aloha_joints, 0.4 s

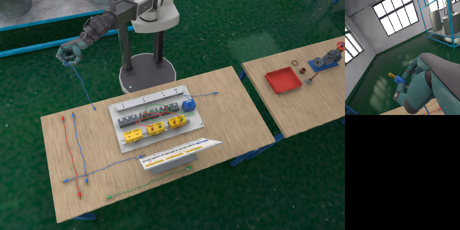R joints 39 115 204 -33 -52 104, 646 -577 1426, 80 -40 -44, -44 -90 3, 0, tips 19 36 104, 19 59 104, 7 33 73, -8 29 65, -17 30 58. Torso joints 708. Base. Camera 1376 -435 2276, -38 23 -90, 35 93 9
[0.688, 2.007, 0.204, -0.574, -0.903, 1.808, 0.00, 0.019, 0.036, 0.104, 0.019, 0.059, 0.104, 0.007, 0.033, 0.073, -0.008, 0.029, 0.065, -0.017, 0.030, 0.058, 0.708, 0.000, 0.000, 0.000]

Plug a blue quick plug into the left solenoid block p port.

[0.688, 2.007, 0.204, -0.574, -0.903, 1.808, 0.01, 0.018, 0.038, 0.101, 0.019, 0.056, 0.103, 0.007, 0.033, 0.073, -0.009, 0.029, 0.063, -0.016, 0.031, 0.058, 0.708, 0.000, 0.000, 0.000]
